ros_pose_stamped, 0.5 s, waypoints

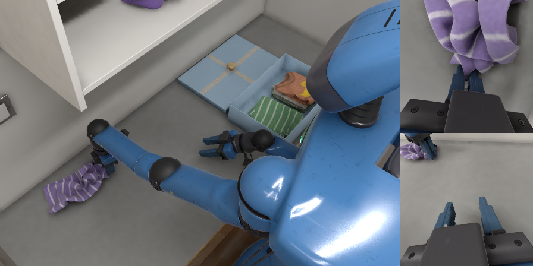R 467 -64 89, 79 36 -50, 42 -91 0, 45. L 705 192 15, 0 0 -100, 95 -31 0, 12. Base. Camera -82 649 1333, 39 -48 -79, -77 -64 1
right_pose: {position: {x: 0.4675, y: -0.0641, z: 0.0885}, orientation: {x: -0.846, y: -0.185, z: -0.488, w: 0.106}}
right_gripper: {position: 0.0452}
left_pose: {position: {x: 0.7052, y: 0.1919, z: 0.0149}, orientation: {x: 0.810, y: 0.587, z: 0.000, w: 0.001}}
left_gripper: {position: 0.0118}
base: {forward: 0.0000, left: 0.0000, turn_left: 0.000}

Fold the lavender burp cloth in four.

right_pose: {position: {x: 0.4674, y: -0.0641, z: 0.0889}, orientation: {x: -0.846, y: -0.186, z: -0.488, w: 0.106}}
left_pose: {position: {x: 0.7057, y: 0.1916, z: 0.0141}, orientation: {x: 0.810, y: 0.586, z: 0.000, w: 0.001}}
left_gripper: {position: 0.0058}
base: {forward: 0.0000, left: 0.0006, turn_left: 0.000}
